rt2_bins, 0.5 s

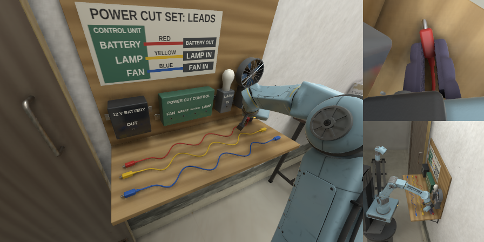R 632 -136 895, 52 -25 -82, -44 -90 0, 12. Base. Head 1 32. Camera 29 186 1258, 85 1 -53, 1 -100 0

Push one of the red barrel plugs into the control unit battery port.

0 88 174 168 128 128 164 255 128 128 128 128 128
